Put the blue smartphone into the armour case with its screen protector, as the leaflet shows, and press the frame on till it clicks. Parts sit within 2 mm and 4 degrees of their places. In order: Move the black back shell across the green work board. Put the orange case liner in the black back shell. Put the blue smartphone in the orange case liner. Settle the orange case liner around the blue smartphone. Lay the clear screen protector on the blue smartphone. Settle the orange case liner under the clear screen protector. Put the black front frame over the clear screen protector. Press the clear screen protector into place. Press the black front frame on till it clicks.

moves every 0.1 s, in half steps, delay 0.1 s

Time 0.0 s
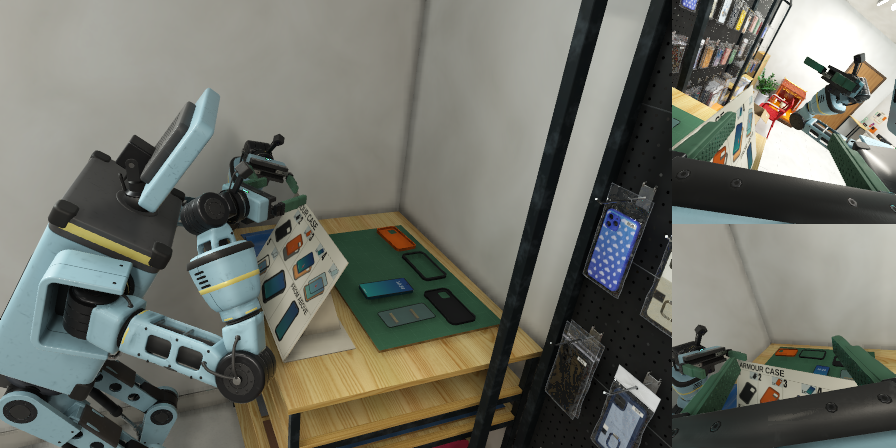C526 R479612514563507577577504437110e468673438 L467633569535507407412468464110e416695643

hold
L509478491510496500500e527470494
L525442480524492500500e562416493
L537418471532488501500e574372491
L539414470534486501500e566358482
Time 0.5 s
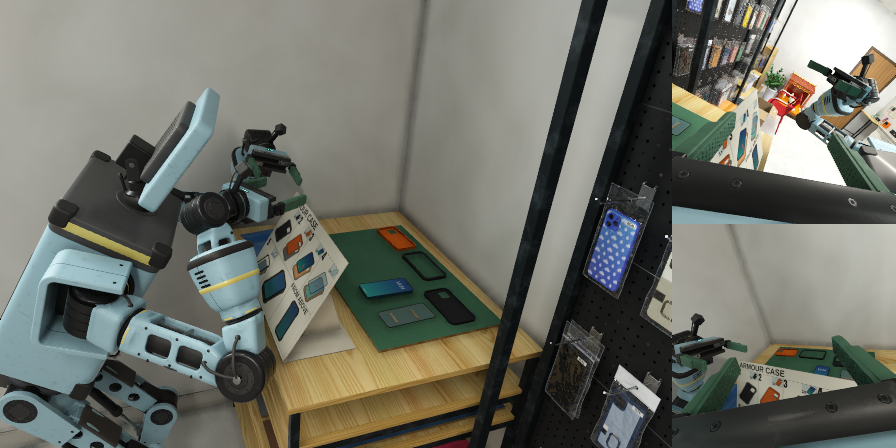C526 R479612514563507577577504437110e468673438 L471625566539517410414472457110e422687642

L538412473536486499500e555352468
L538410473536484499500
L530430478529488498500
L514466490514494498500
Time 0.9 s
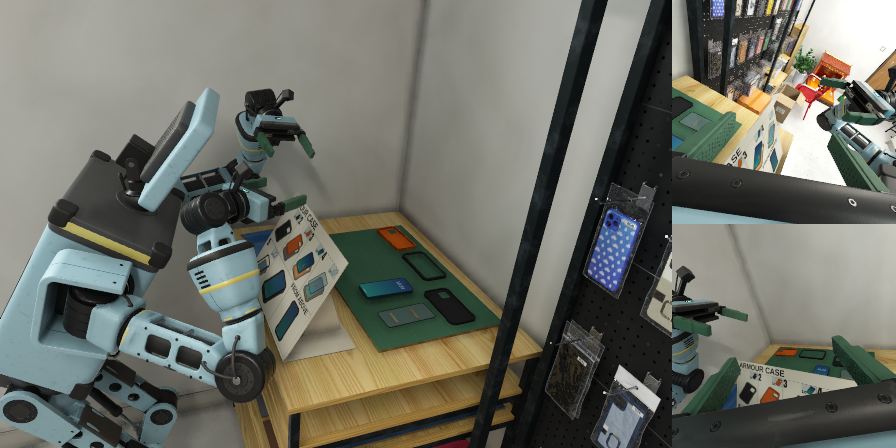C526 R479612514563507577577504437110e467673438 L479606560548540422419485443110e435655636

hold
hold
hold
R500496498 L500496498
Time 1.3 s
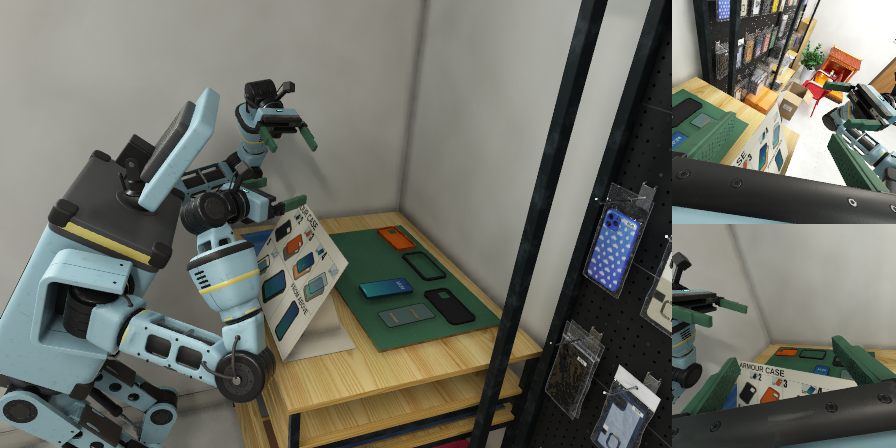C526 R479612514563507577577504437110e467673438 L480604560549542424420488441110e436648633

R498486500e497482491 L498486498e495482503
R496470499e494466487 L496470499e489466506
R496456499500500498500e490454486 L496456501e487452506
R496448499e490446488 L496448499500500498500e485444504
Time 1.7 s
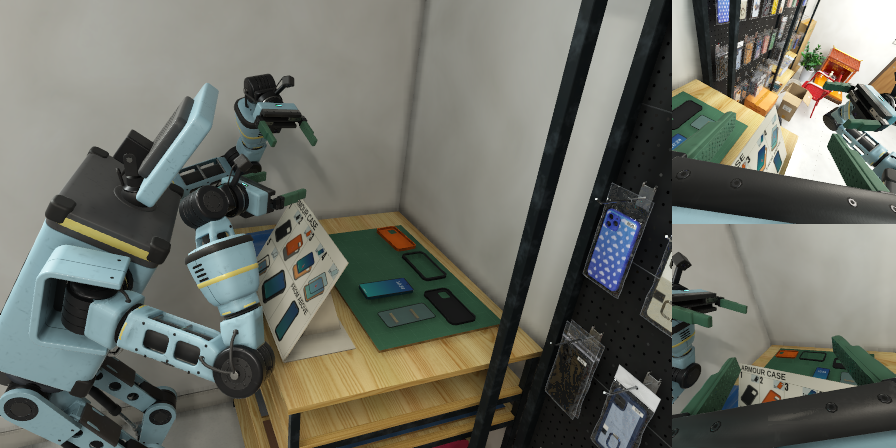C526 R478607514563507577577503437110e467669437 L480599560549542424420488442110e435644634

R498440500e491438491 L498440500e486436502
R498446500500500500500e489446490 L498446500e486442500
R498452500500500498500e487452490 L498450500e486448500
R498458500e487460492 L498458500e486456500
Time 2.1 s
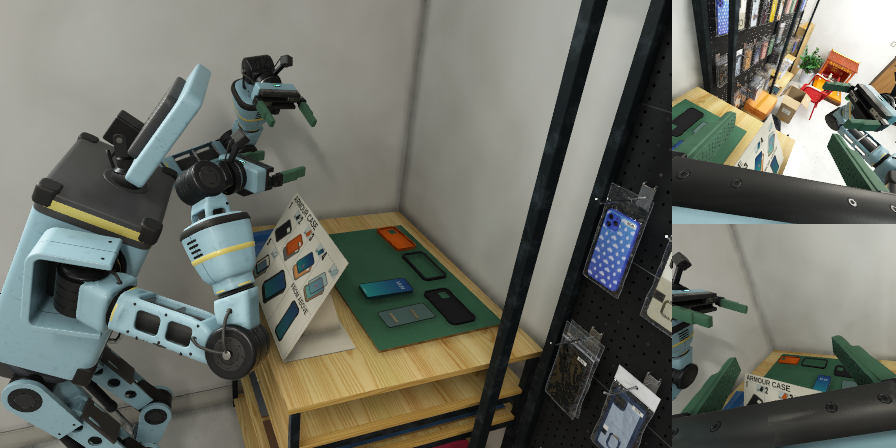C526 R477595514563506577577503437110e465656435 L479587560550542424420489442110e432631634

R498460500e485460494 L498460500500500498500e486456502
R498458500e481460491 L498458500e484454502
R498454500e479456491 L498454500e480448499
R498454500e477454490 L498454500e478448499
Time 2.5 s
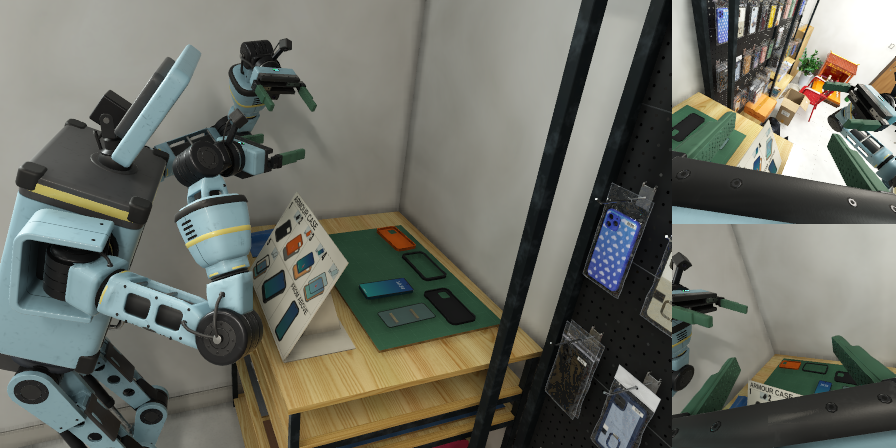C526 R477585514563505577577502437110e462647433 L478577560550541424420489442110e429621634

R500460500e474460488 L500460500e478452499
R504466501e472466488 L504466501e476456496
R506476501e467474489 L508476501500500502500e474462496
R510492502499500504500e467486489 L510492502499500504500e476474498
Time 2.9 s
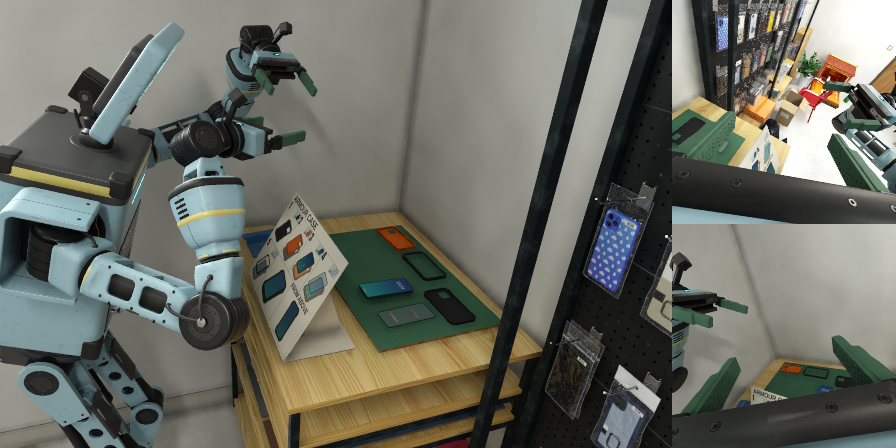C526 R477576514563505577577502437110e456638431 L479568560550541424420489442110e424610633

R512506502 L512508502
hold
L504504503500498502500
hold
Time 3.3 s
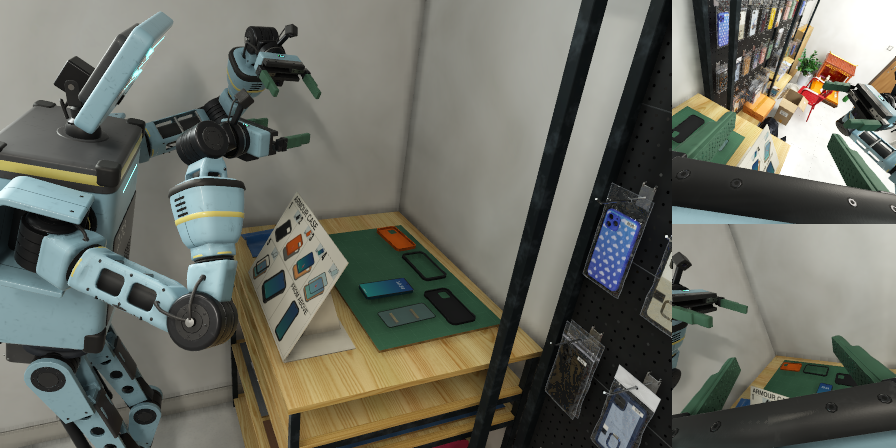C526 R479578514563507577577504437110e451637429 L481570560549542424420487442110e421608633

hold
L498498500 E503499
E521497
E551492
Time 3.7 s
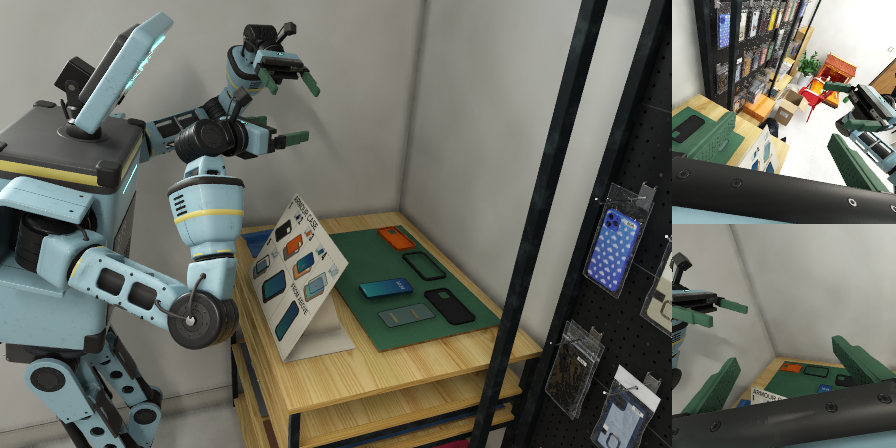C526 R479577514563507577577504437110e452637429 L481569560549542424420487441110e421607633

E583488
R498498500 E604485
E606484
L498498499 E588487
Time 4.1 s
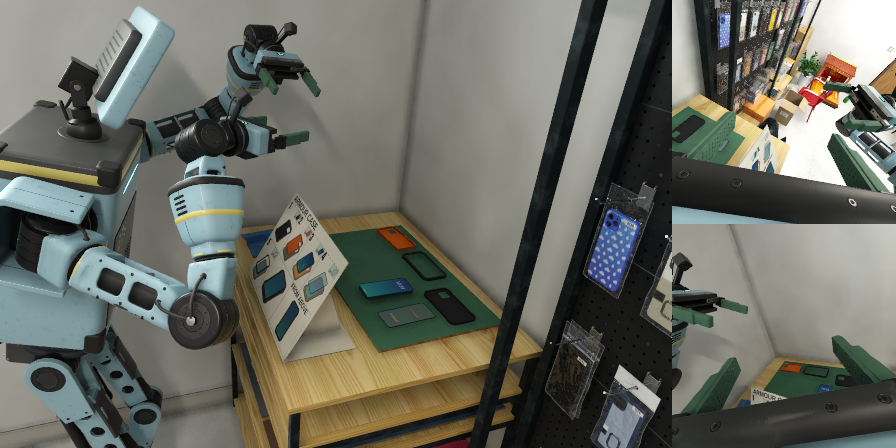C526 R479577514563507577577503437110e452637429 L481569560549542424420487441110e421607633

E556491
hold
hold
hold
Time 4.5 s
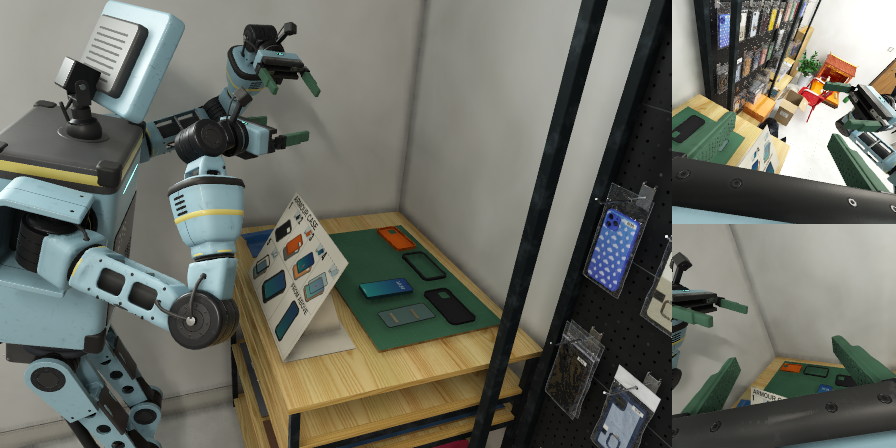C526 R479577514563507577577504437110e452637429 L481569560549542424420487441110e421607633

hold
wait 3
B500500496
B501501488
B502502478
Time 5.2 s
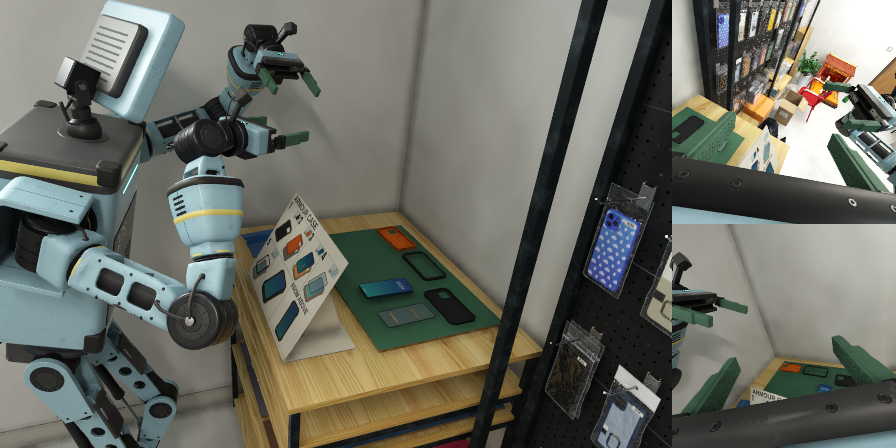C526 R479576513564507577577503436110e451637429 L481569559549542423420487442110e421607633

B503502470
B504502462
B505503454
B506504447
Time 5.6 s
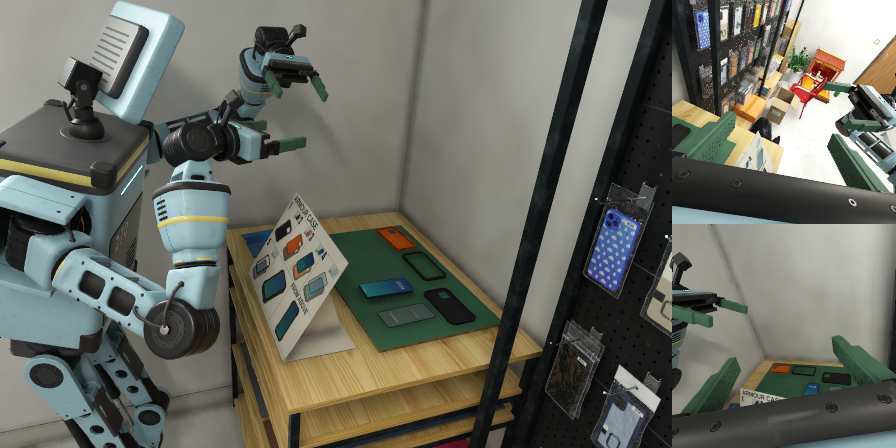C526 R479576502571507570570503429110e444637422 L485569548541542419414487450110e432607628

B506504441
B506504435
B507505431
B508505426
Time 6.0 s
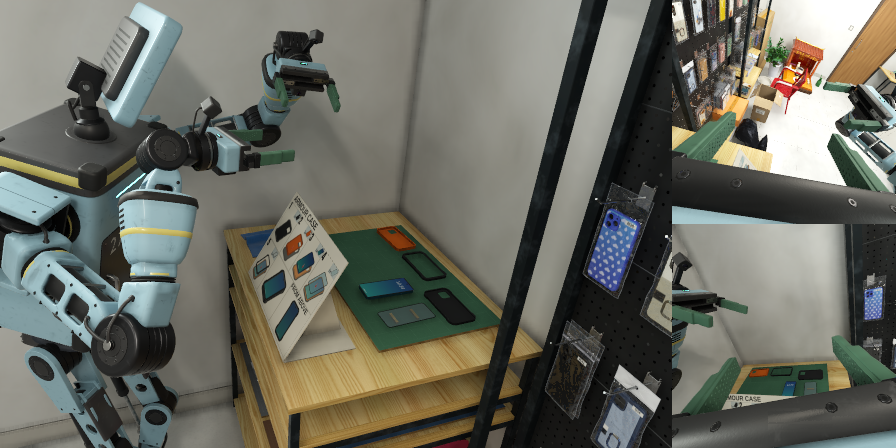C526 R476576483583507556555503417110e428637411 L491569526525542413406487467110e452607616

B508505423
B508505420
B508505419
B508506418
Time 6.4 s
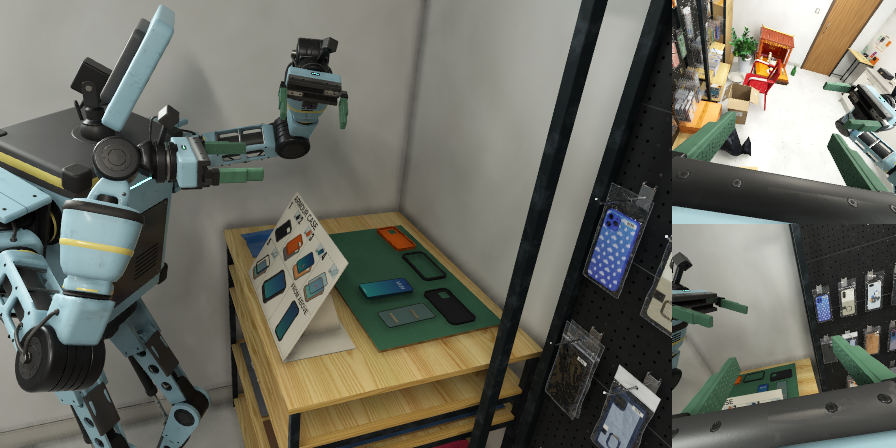C526 R467576459594507534534503406110e404637401 L492569498503542409401487490110e475607595

B509506419
B509505421
B508505423
B507505426
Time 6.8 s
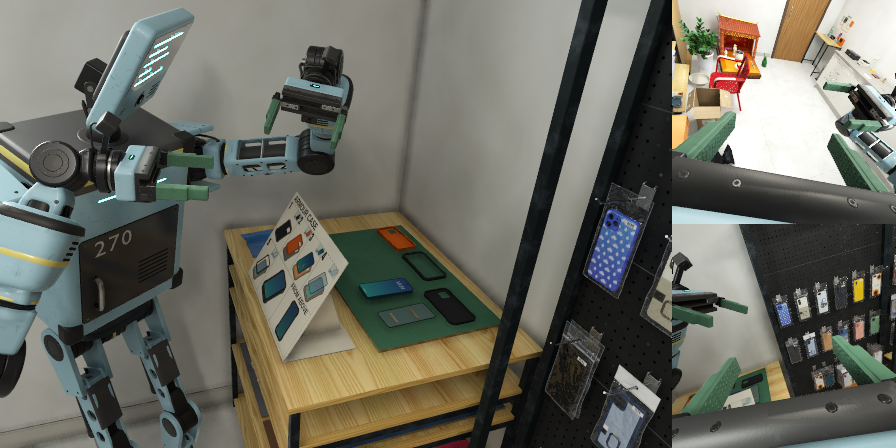C526 R453576438599507511510503401110e377637397 L486569469481542411402487515110e494607567

B507504431
B507504436
B506504442
B505504448
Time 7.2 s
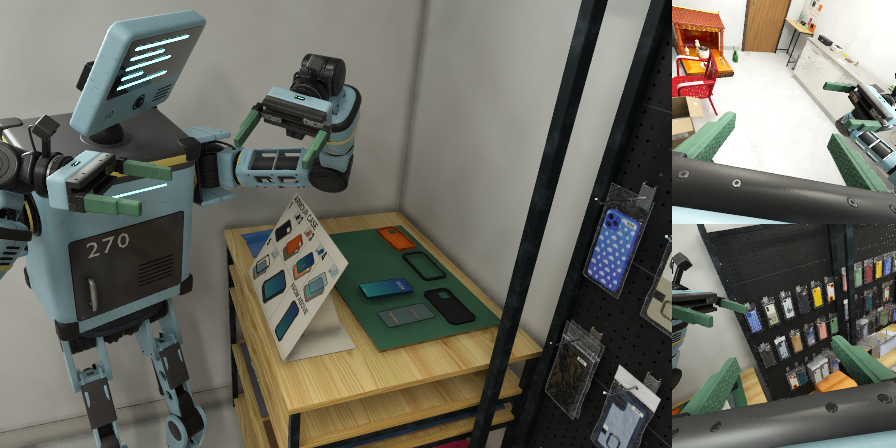C526 R436576423599507490490503401110e353637398 L476569447463542417407487535110e503607540

B504503456
B504502463
B503502471
B502502480
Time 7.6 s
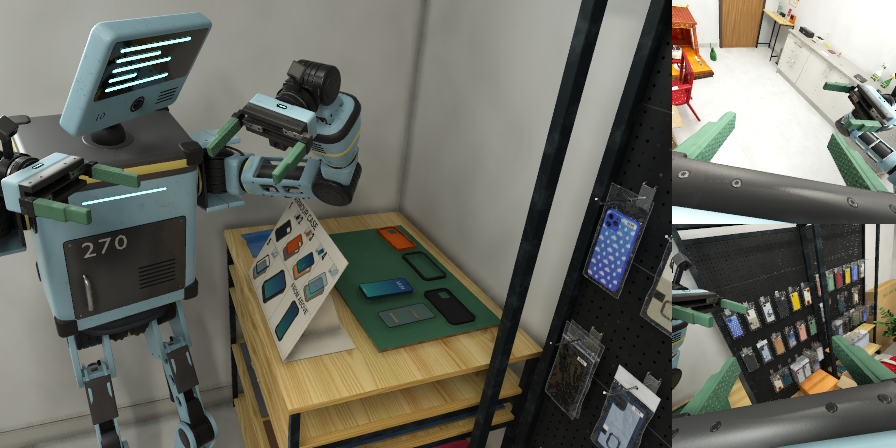C526 R425576416597507477477503403110e338637402 L467569434453542422412487546110e507607521

B501501489
hold
hold
hold
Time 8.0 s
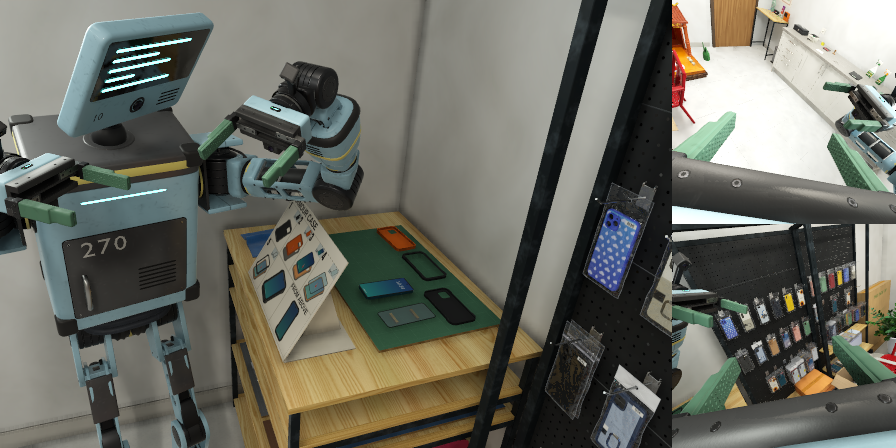C526 R422576414596507474474503403110e334637404 L465569431451542424414487549110e507607516

hold
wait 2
L503502501
L505506502
L512510502499502503500e508508514
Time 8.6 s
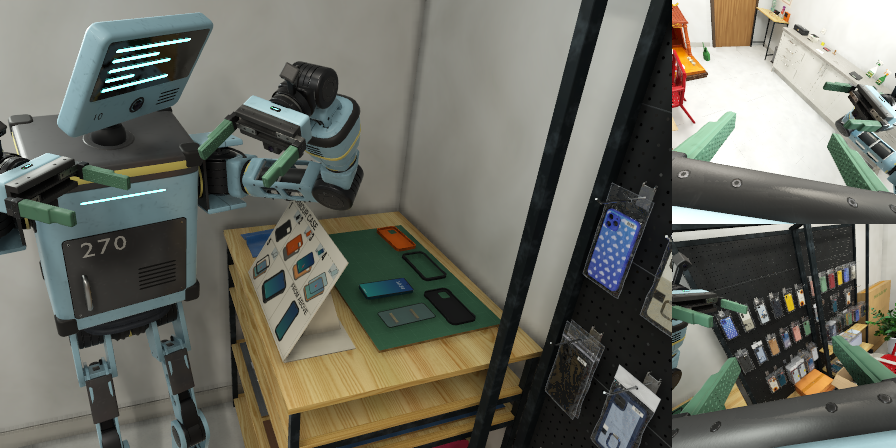C526 R422576414596507474474503403110e334637404 L465569431451542424414487549110e507607516

L516514502497502503500e513510523
L521520504497502503500e516514528
L526526507496502506500e517520532
L532528509494502507500e518520540
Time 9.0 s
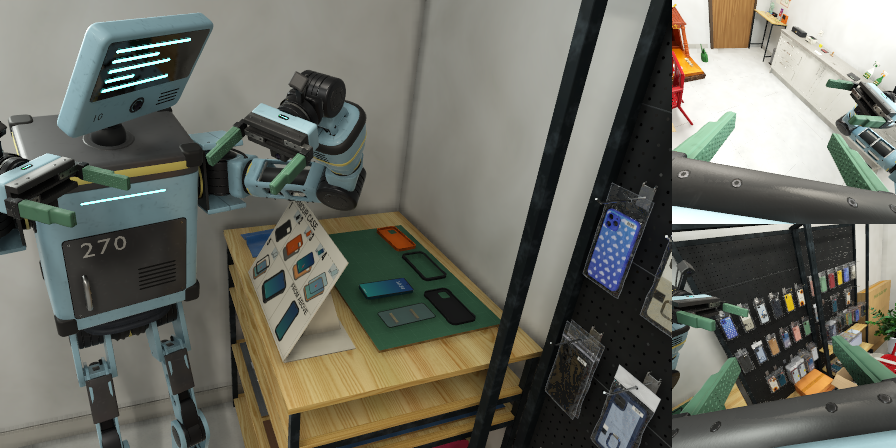C526 R422577414596507474474504403110e334637404 L468572432449540424414486550110e510609520

L536534509494502507500e521524546
L541538511495500509500e521524552
L547544515496498510500e520526561
L551544520494496511500e517524569
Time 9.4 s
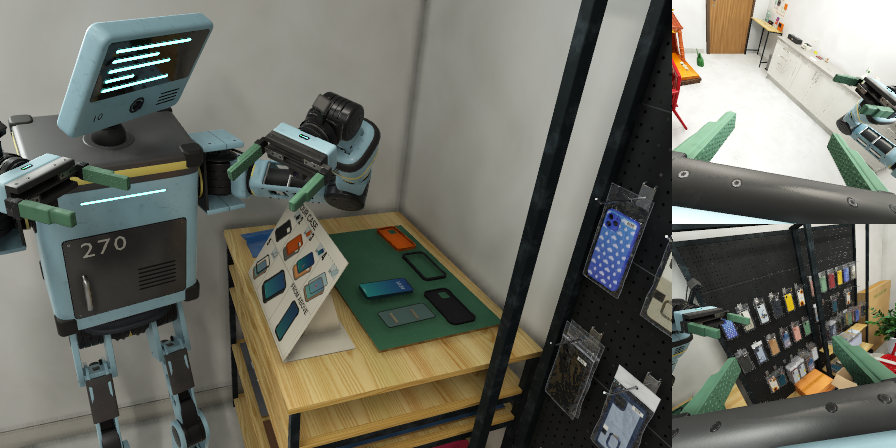C526 R422577414596507474474504403110e334637404 L476580434447534423416483551110e514614530

L556550520493494514500e515526574
L560554525493492516500e513524579
L568560529493488516500e509522585
L572560533493484516500e502518590
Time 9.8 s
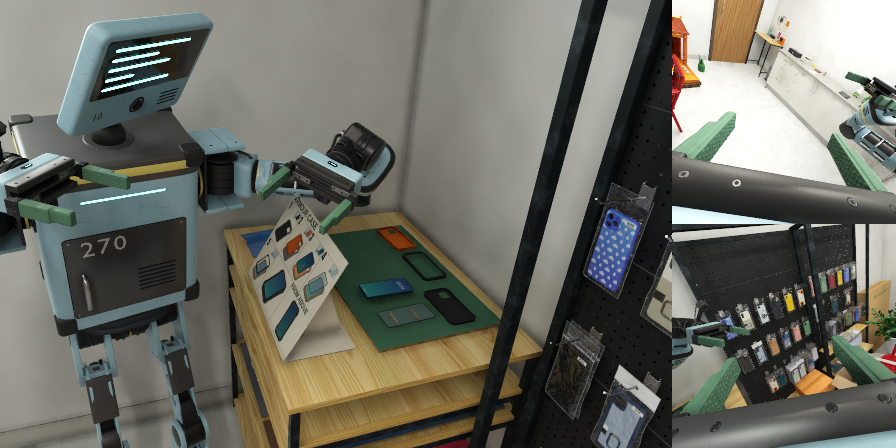C526 R422577414596507474474503403110e334637404 L488590439447525419415477548110e517620547

L578564537494480517500e496514592
L585568543496476517500e491510594
L589574550498470516500e485506597
L595574559498464516500e479498597
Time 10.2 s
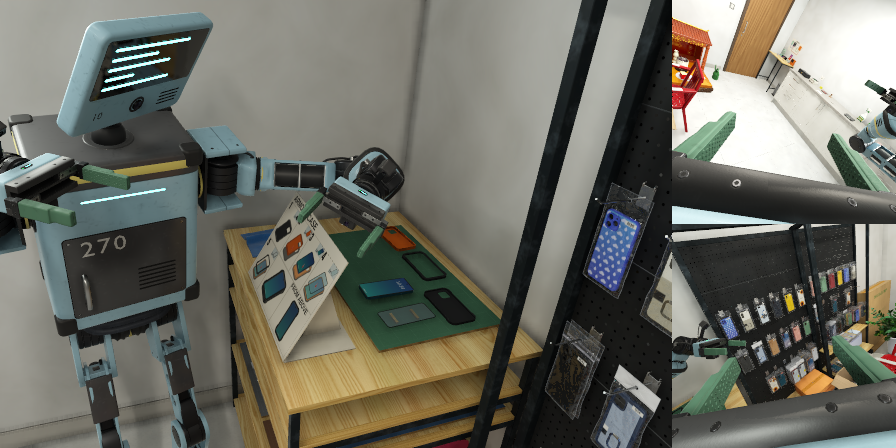C526 R422577414596507474474504403110e334637404 L505605447458515411412468536110e517623567

L599580568500460515500e473492597
L601580580503458514500e467484593
L602586590506454510500
L601586604510450509500
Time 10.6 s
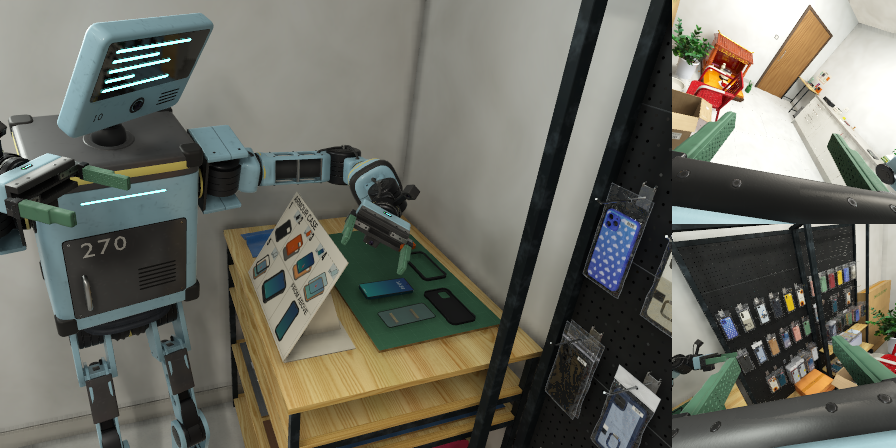C526 R422577414596507474474504403110e334637404 L527622462484512402410458509110e511622588

L597592616516448507500
L591586629519448505500
L582584639521448504500
L573582652523448504500
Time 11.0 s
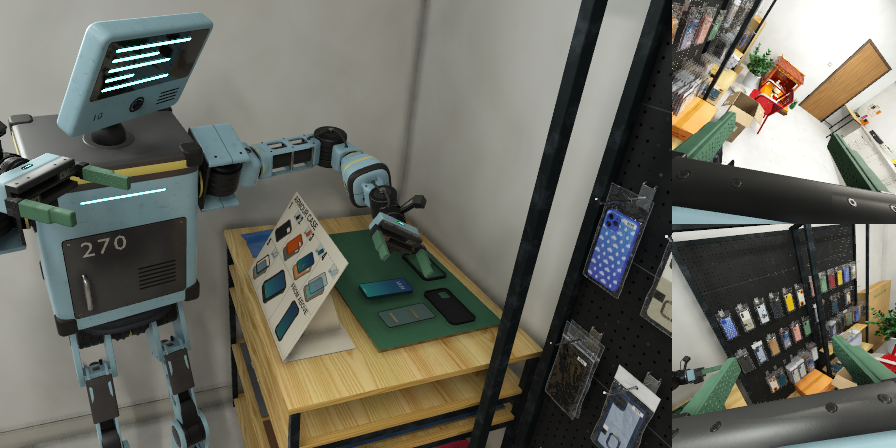C526 R422576414596507474474503403110e334637404 L548641487522523405416454470110e500615606

L560574657527448502500
L547566662529450503500e443444540
L534558663529454503500
L524554671532454504500
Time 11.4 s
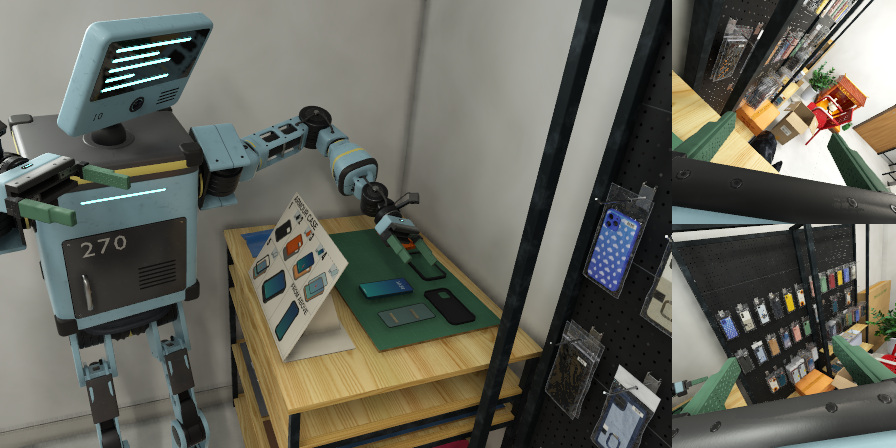C526 R422576414596507474474503403110e334637404 L561656520554539425436462434110e488605617

L509540660531458502500e448448521
L498532643529462503500e455454516
L491524633528466504500e459458510
L488518619524470505500e464462506
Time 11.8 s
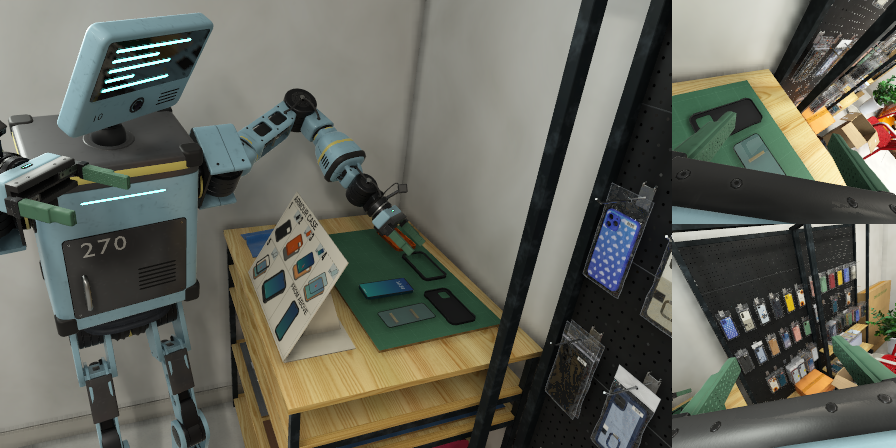C526 R422576414596507474474503403110e334637404 L564665552571553453459477412110e476594623

L483514602522474506500e468468502
L482508587519478505500e472472501
L484504571514484503500e478476500
L487502553512488502500e485482500
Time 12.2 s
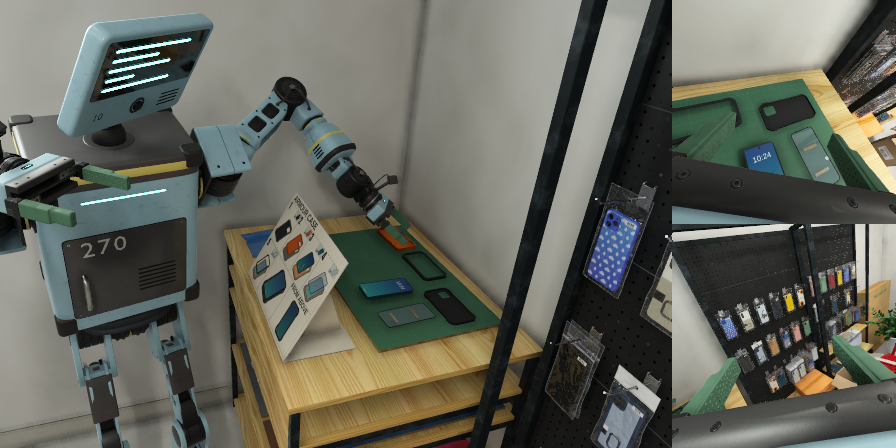C526 R422577414596507474474503403110e334637404 L560669579576562482482494402110e469587624

L490502534508492503500e491488499
L495502515503496503500e497494497
Le499498498
L500500500
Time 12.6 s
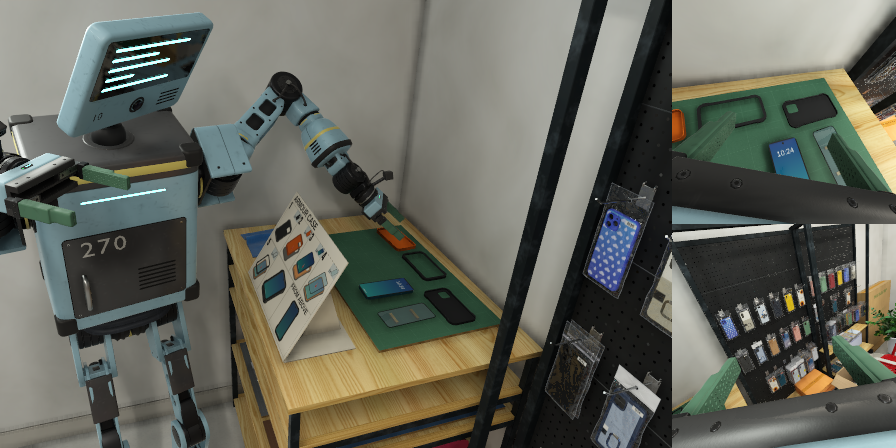C526 R422576414596507474474503403110e334637404 L558669587576565491488500401110e466585624

hold
hold
L529532492499486503460
L560566482500472506460
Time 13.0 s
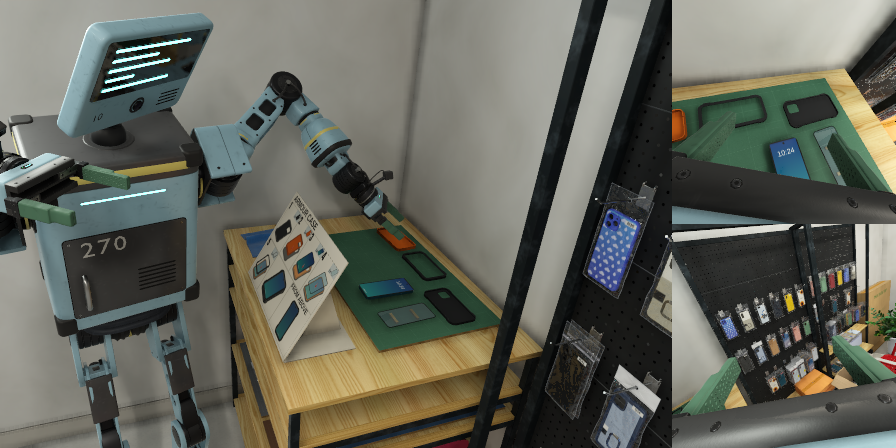C526 R422576414596507474474503403110e334637404 L558669587576565491488500401110e466585624

L573582479500468511460
L572580480500468511460
L568576481499468509460
L563576481499468509460
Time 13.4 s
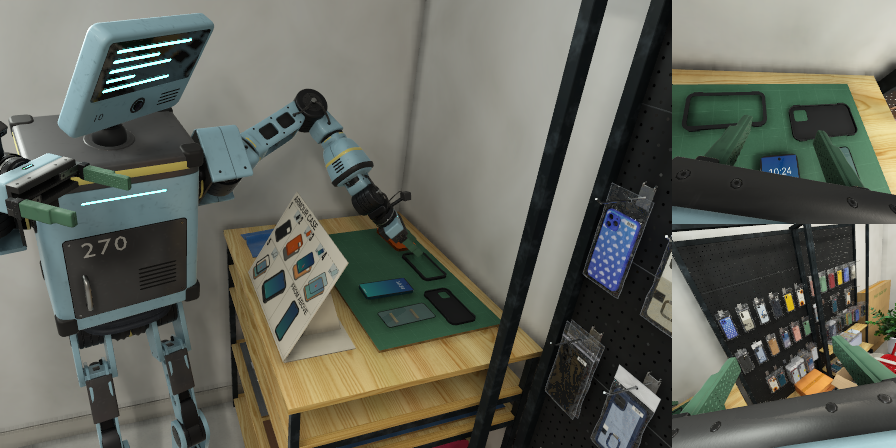C526 R423577414596507474474503403110e334637404 L572685584572569507510500401067e487596615

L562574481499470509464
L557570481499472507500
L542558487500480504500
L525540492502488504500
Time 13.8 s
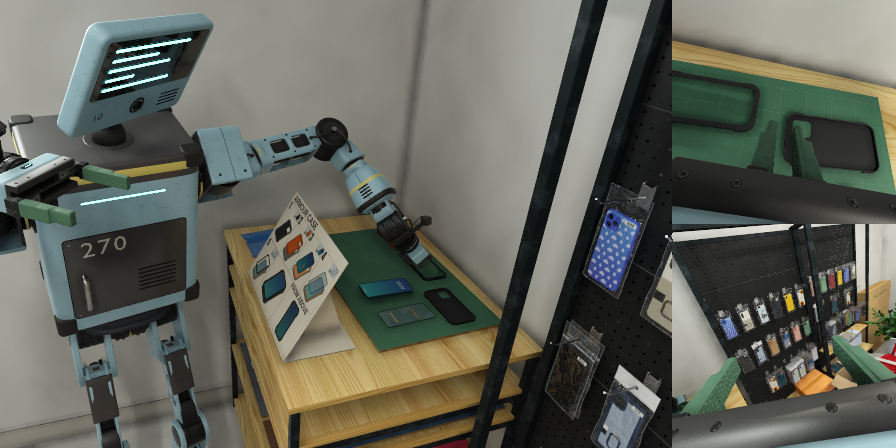C526 R422576414596507474474503403110e334637404 L585701580564574522532500405016e502613604

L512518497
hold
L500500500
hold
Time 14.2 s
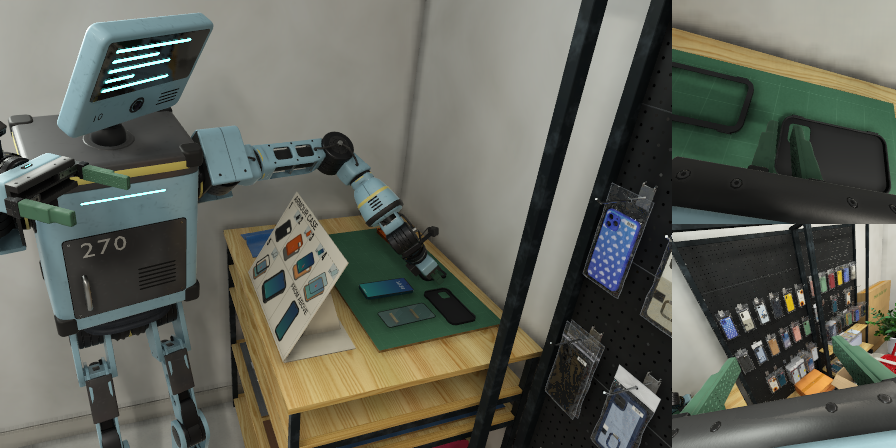C526 R422576414596507474474503403110e334637404 L589706579561575526537501407016e505619600

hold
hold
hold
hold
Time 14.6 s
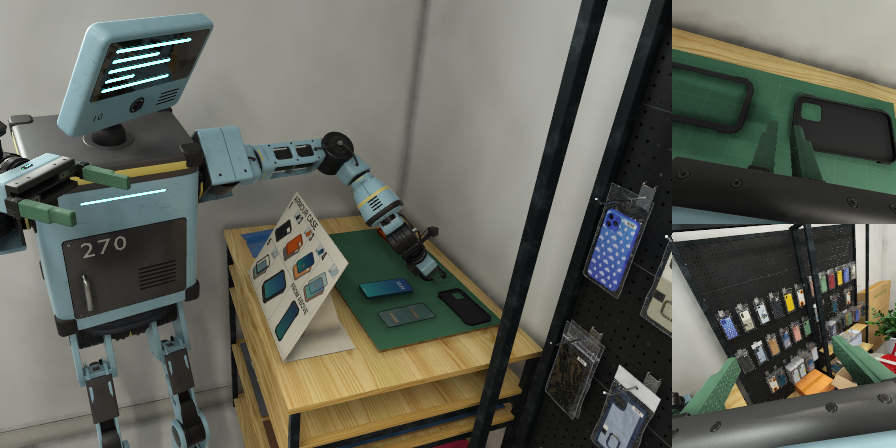C526 R422576414596507474474503403110e334637404 L589706579561575526537501407016e505619600

hold
L516500496500496500500
L531500492498494501500
L529502491
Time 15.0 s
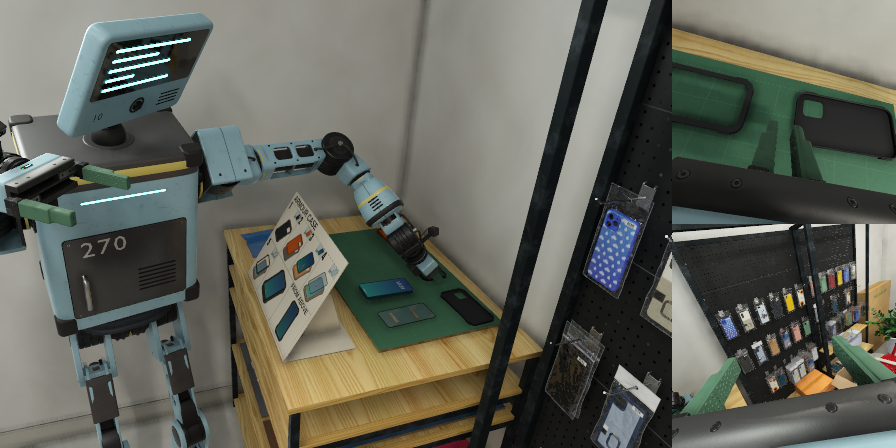C526 R422576414596507474474503403110e334637404 L590706579561575526538501408016e505620599

L519502494500498500500
L509502496
hold
hold
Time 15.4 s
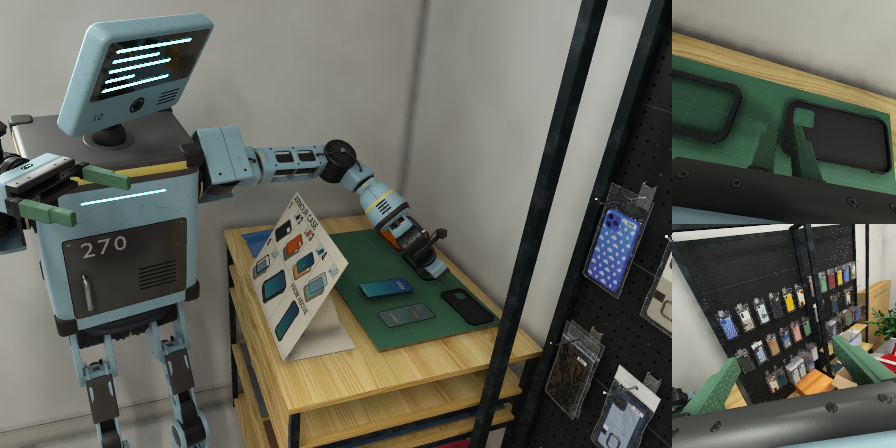C526 R422576414596507474474503403110e334637404 L595707577560575527540501408016e507624596

L510500503
L519500503501500502500
hold
L504500498
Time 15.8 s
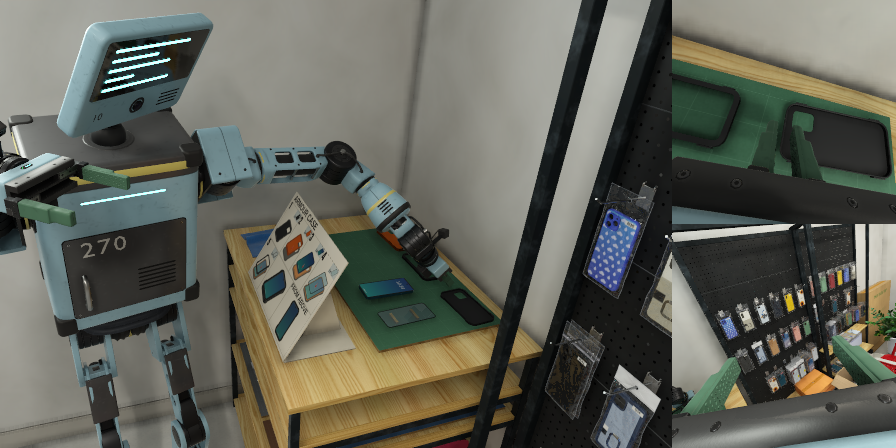C526 R422576414596507474474503403110e334637404 L597707578560575527540501408016e507625595

hold
hold
L500518500
L502534499499500498500
L502534499
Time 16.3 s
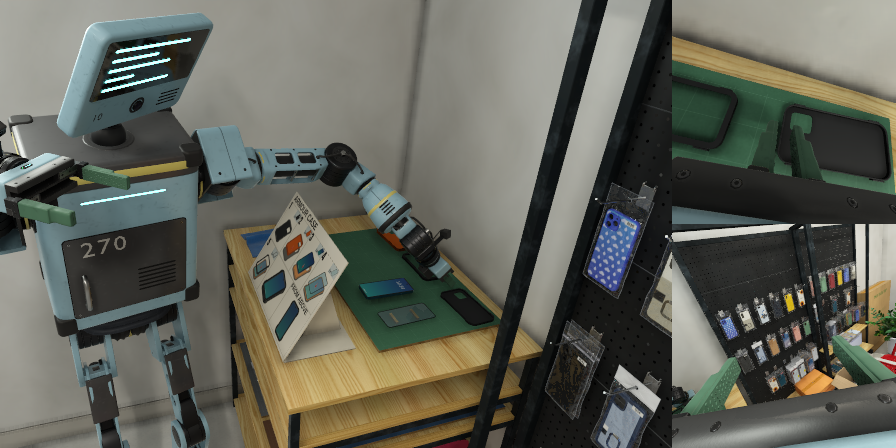C526 R422576414596507474474503403110e334637404 L597708578560576527540501408016e508626594

L500524500
L498512501
hold
hold
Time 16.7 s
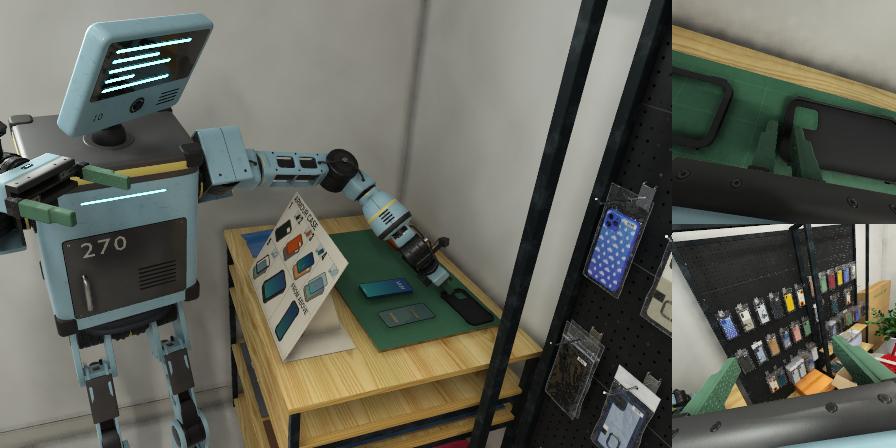C526 R422576414596507474474503403110e334637404 L597714578560575527540501408016e509629592

L500500500500500500483
hold
hold
hold
hold
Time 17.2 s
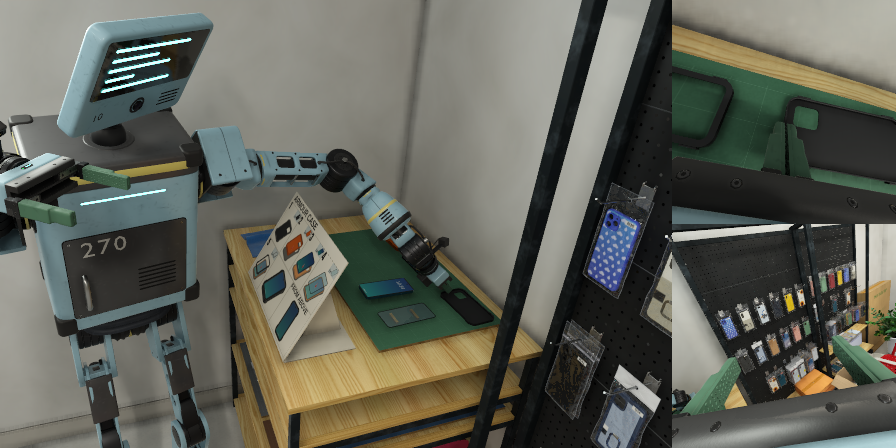C526 R422576414596507474474503403110e334637404 L597713578560575527540501408001e509629592

hold
L499474503
L493450509500502500500
L478452526500504500500
L462470544500508500500
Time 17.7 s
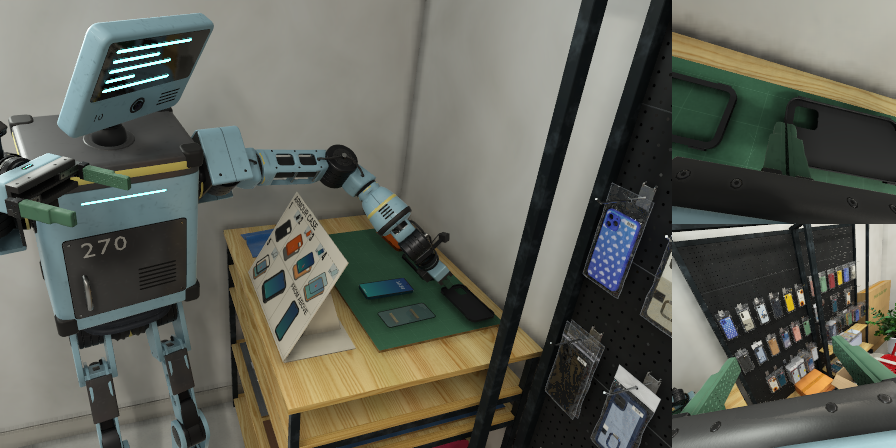C526 R422576414596507474474503403110e334637404 L597708578560575527540501408001e507625595

L449486560500512500500e468440548
L438498571500514500500e463442547
L433502575498514501500e460444544
L432502577501514502500
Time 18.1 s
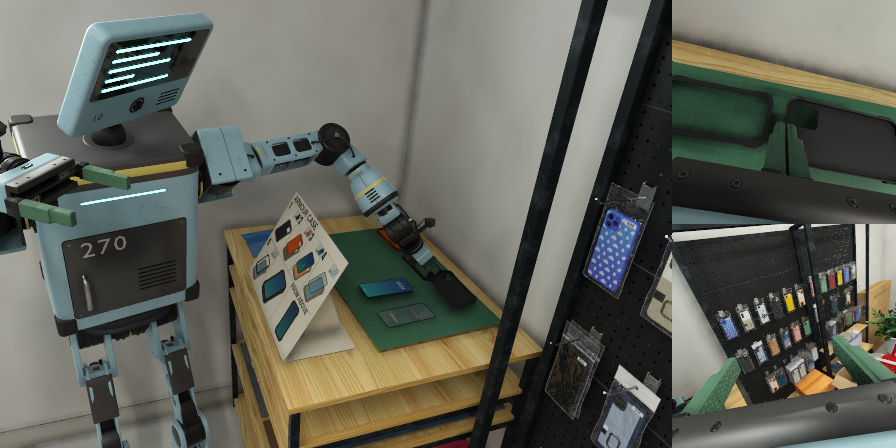C526 R422576414596507474474503403110e334637404 L586704590563575522532501405001e501612605

L432500577501512502500
L431502575500512500500
L433500575500514500500
L431500575501514502500e433488553
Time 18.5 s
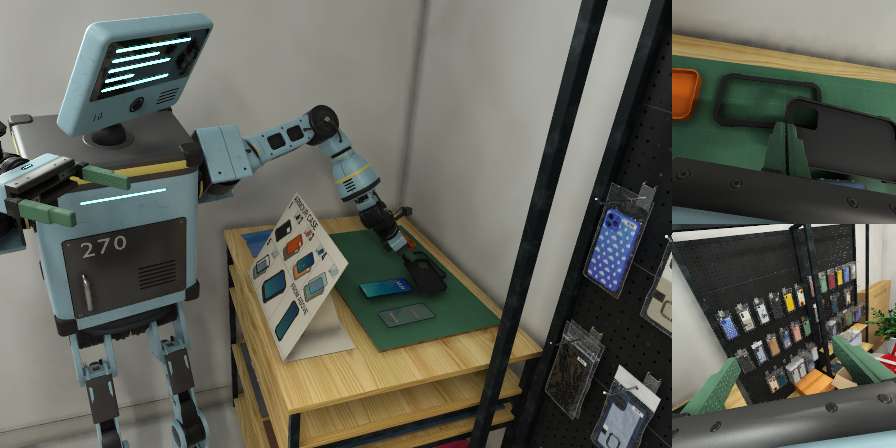C526 R422577414596507474474503403110e334637404 L571704607564575516523501403001e491602614

L432500577501514502500
L431502575498514501500
L436506571498514501500
L442512565500512500500
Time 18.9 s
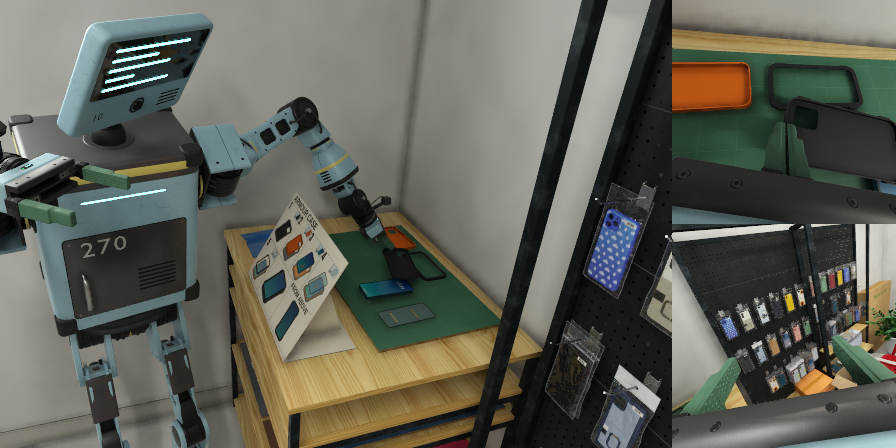C526 R422576414596507474474503403110e334637404 L556704624565575509512501401001e475601625

L460524544500508500500
L476534525500504500500
L492534512
L499528503
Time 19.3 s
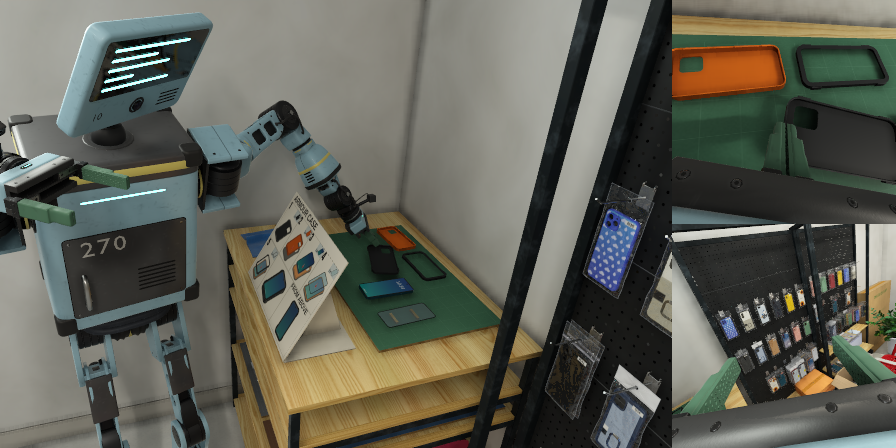C526 R422576414596507474474503403110e334637404 L547709634566575504505500400001e463608633

L502518499
L500506500
hold
hold
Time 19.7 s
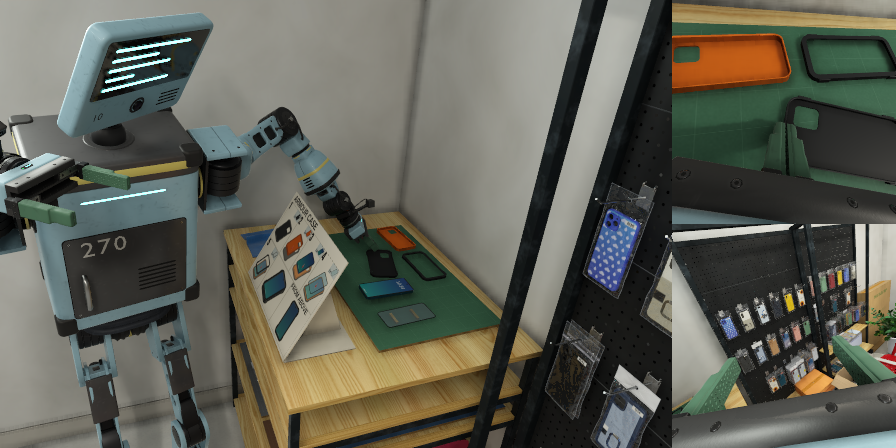C526 R422576414596507474474503403110e334637404 L546713634566575504505500400001e463612633

hold
hold
L500500500500500500514
hold
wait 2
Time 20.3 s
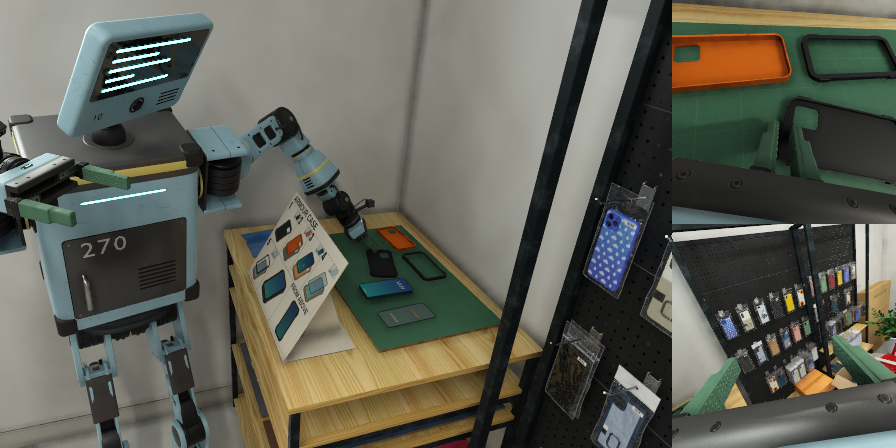C526 R422576414596507474474503403110e334637404 L546713634566575504505500400015e463612633

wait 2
L503476501501500502500
L507452501501498502500
L520454502498492505500
L535470507497486508500
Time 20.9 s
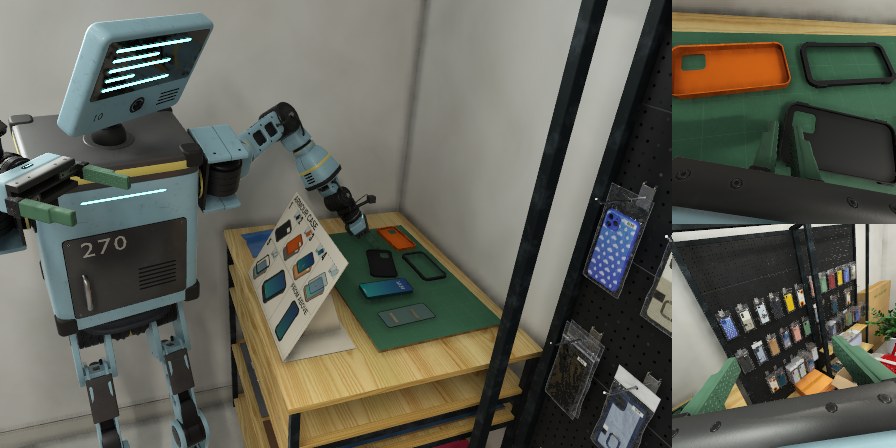C526 R422576414596507474474503403110e334637404 L547708634565576505506501400015e464606632

L553486509496482512500
L561496512497480514500
L557500512497480514500
L547500509498482512500
